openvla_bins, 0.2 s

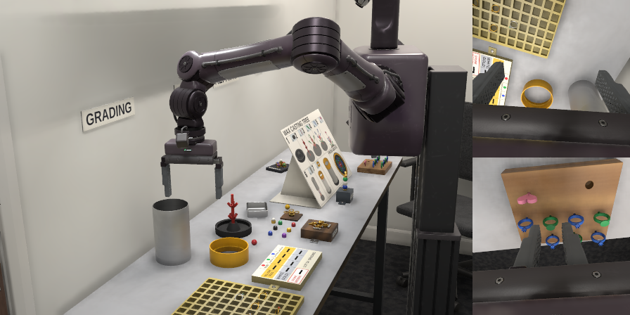R 574 -15 2315, 18 97 19, 45 -25 86, 25. L -99 80 1288, 3 96 27, -98 -3 20, 110. Base. Camera 696, -2 -96 -27

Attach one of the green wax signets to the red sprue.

128 134 129 128 128 128 57 128 128 128 128 128 128 255 128 128 128
